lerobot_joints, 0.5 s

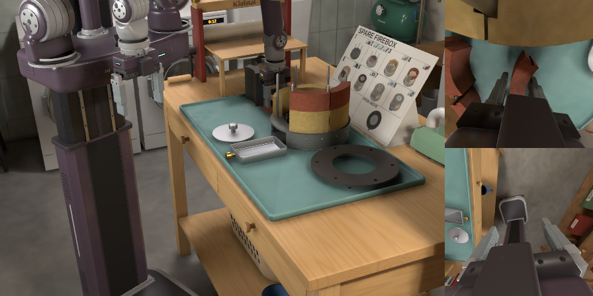R joints -13 -1 35 118 0 28 13, 326 -125 304, 0 0 -100, 0 -100 0, 94. L joints 76 57 30 85 -1 8 -99, 150 546 52, 0 0 -100, -40 -92 0, 46. Torso joints 916. Base. Camera 1361 -828 792, -66 61 -45, 69 72 -4
{"right_j1.pos": -13.2, "right_j2.pos": -1.1, "right_j3.pos": 35.5, "right_j4.pos": 117.6, "right_j5.pos": 0.0, "right_j6.pos": 28.1, "right_j7.pos": 13.3, "right_grip.pos": 100, "left_j1.pos": 75.8, "left_j2.pos": 56.9, "left_j3.pos": 30.2, "left_j4.pos": 84.7, "left_j5.pos": -0.7, "left_j6.pos": 8.1, "left_j7.pos": -98.6, "left_grip.pos": 49, "t1.pos": 916.4, "forward.pos": 0.0, "left.pos": 0.0, "turn_left.pos": 0.0}

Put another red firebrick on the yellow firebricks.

{"right_j1.pos": -13.2, "right_j2.pos": -1.1, "right_j3.pos": 35.4, "right_j4.pos": 117.6, "right_j5.pos": 0.0, "right_j6.pos": 28.1, "right_j7.pos": 13.3, "right_grip.pos": 100, "left_j1.pos": 76.1, "left_j2.pos": 57.0, "left_j3.pos": 30.1, "left_j4.pos": 84.7, "left_j5.pos": 2.0, "left_j6.pos": 8.1, "left_j7.pos": -101.5, "left_grip.pos": 22, "t1.pos": 916.4, "forward.pos": -0.1, "left.pos": 0.1, "turn_left.pos": 0.0}
